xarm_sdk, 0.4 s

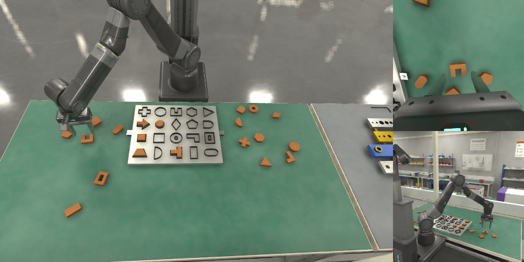R 429 -418 62, 0 0 -100, 14 -99 0, 61. Base. Camera 1004 -47 853, -59 9 -80, 6 100 7
arm.set_servo_cartesian([429.5, -418.3, 62.5, -179.8, 0.2, 8.1])
arm.set_gripper_position(468)
base.move(0.0, 0.0, 0.0)

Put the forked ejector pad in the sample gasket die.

arm.set_servo_cartesian([428.8, -417.8, 59.7, -179.8, 0.2, 8.1])
